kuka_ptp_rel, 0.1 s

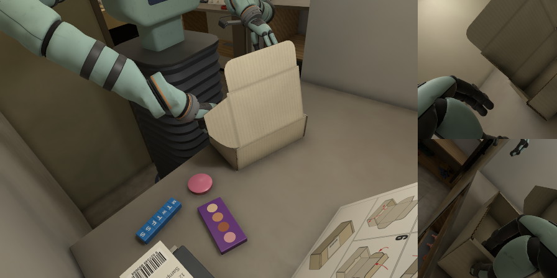R joints 72 71 -107 102 -26 18 84, 420 -223 898, 4 13 -99, 34 93 14, 5, tips 13 29 104, 18 46 105, 4 47 105. L joints 30 32 -49 132 32 -98 81, 399 47 993, 29 -11 -95, -90 32 -31, 40, tips 13 -13 104, 18 -65 105, 4 -66 105. Torso joints 334. Base. Camera 775 -571 1286, -57 52 -63, 74 66 -12

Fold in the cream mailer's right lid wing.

R: PTP_REL {A1 0.09, A2 -1.29, A3 0.26, A4 -2.63, A5 -0.96, A6 3.65, A7 -1.88}
R: GRIP(0.0)
L: PTP_REL {A1 0.65, A2 -2.21, A3 -2.36, A4 -2.05, A5 -3.71, A6 0.93, A7 0.96}
L: GRIP(40.1)
SET_torso({t1 2.1})
